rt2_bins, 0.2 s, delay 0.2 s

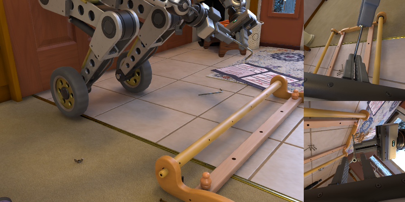R 455 87 347, 33 79 -52, -61 60 52, 28. L 477 158 310, 53 -69 -49, -75 -11 -65, 5. Camera 962 -801 535, -64 67 -38, 73 68 -3

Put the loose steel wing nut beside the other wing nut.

0 128 128 128 93 66 176 197 128 128 128 132 139 121 254
